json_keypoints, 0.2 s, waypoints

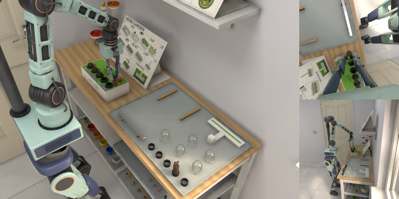R 380 82 207, -1 0 -100, -100 0 1, 26. Base. Camera -151 -935 1058, 44 60 -67, 80 -60 0
{"arm": {"points": [380.5, 82.5, 327.0, 402.5, 81.9, 206.9, 357.0, 82.1, 207.2]}, "base": [0.0, 0.0, 0.000]}

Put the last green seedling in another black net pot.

{"arm": {"points": [383.8, 134.8, 318.0, 405.6, 135.3, 198.0, 361.0, 135.5, 198.1]}, "base": [-0.2, 0.0, 0.000]}
